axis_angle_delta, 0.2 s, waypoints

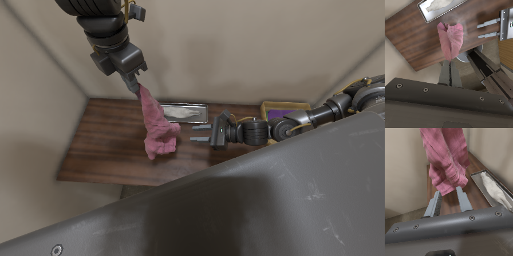R 356 -121 231, 46 79 -41, 86 -50 0, 35. L 428 21 468, 0 0 -100, -87 -49 -1, 2. Base. Camera 110 -22 792, 43 -16 -89, -34 -94 0

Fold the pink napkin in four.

right position: 0.0 0.0 0.0
left position: 0.0 0.0 0.0; gripper: 0.3
base: 0.0 0.0 0.0
